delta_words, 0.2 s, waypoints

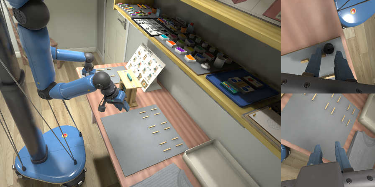R 22 645 636, 49 85 19, 84 -41 -37, 31. L -270 911 1148, 0 100 0, -100 0 8, 31. Base. Camera 954, 11 64 76, 99 -17 0

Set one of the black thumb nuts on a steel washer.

R right 0 L right 1 down 4 cw 3 B500500500
